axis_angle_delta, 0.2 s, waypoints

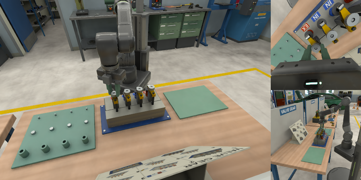R 435 142 163, 0 0 -100, -6 100 0, 29. Base. Camera 819 437 561, -70 -34 -63, -43 90 -1

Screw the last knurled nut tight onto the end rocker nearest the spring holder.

position: 0.0 0.0 0.0; rotation: 0.00 0.00 -1.00 25.7; gripper: 0.0
base: 0.0 0.0 0.0
